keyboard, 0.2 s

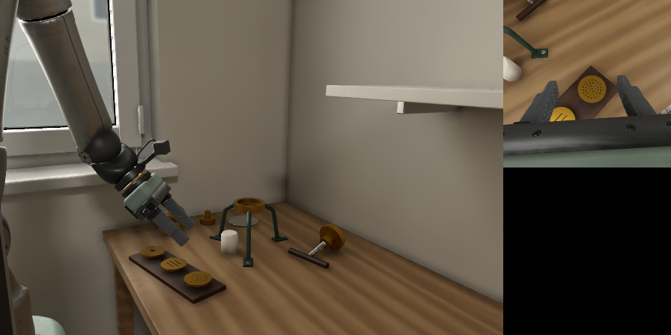R -124 290 728, 69 72 -1, 1 -2 -100, 73. Base. Camera 411, 0 22 98, 100 -2 0

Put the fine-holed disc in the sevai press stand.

> a13 f25 w10 l3
